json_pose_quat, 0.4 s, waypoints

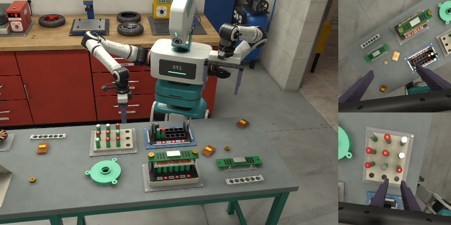R 419 -214 120, 0 1 -100, -93 -38 -1, 36. L 437 251 394, 0 0 -100, 0 -100 0, 128. Base. Camera 1633 279 1094, -80 -17 -58, -23 97 4
{"right": {"position": [0.419, -0.214, 0.120], "rotation": [0.004, -0.829, 0.559, 0.001], "gripper": 0.036}, "left": {"position": [0.437, 0.251, 0.394], "rotation": [0.001, 1.000, 0.001, 0.000], "gripper": 0.128}, "base": [0.000, 0.000, 0.000]}

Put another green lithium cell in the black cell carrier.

{"right": {"position": [0.423, -0.252, 0.073], "rotation": [0.001, -0.829, 0.560, -0.001]}, "left": {"position": [0.437, 0.251, 0.395]}}
